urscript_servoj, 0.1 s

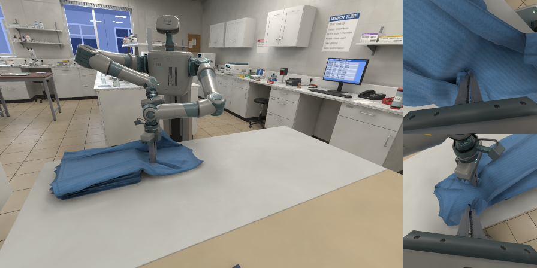R joints 99 12 -116 135 -133 69 -48, 462 52 153, 41 29 -87, 12 -96 -26, 6. L joints 67 23 -81 88 -112 89 -33, 630 93 27, 0 0 -100, -99 11 0, 5. Torso joints 749. Base. Camera 1466 484 555, -91 -15 -38, -18 98 4
servoj([1.7282, 0.2062, -2.0192, 2.3496, -2.3244, 1.2061, -0.8414]) # right
rq_move(243) # right
servoj([1.1616, 0.4062, -1.4091, 1.5335, -1.9516, 1.5455, -0.5793]) # left
rq_move(245) # left
set_torso([0.749])
set_base([0.000, 0.000, 0.0000])

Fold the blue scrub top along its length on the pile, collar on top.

rq_move(240) # right
servoj([1.1780, 0.4048, -1.4012, 1.5254, -1.9147, 1.5696, -0.6063]) # left
rq_move(243) # left
set_base([0.000, 0.000, 0.0005])
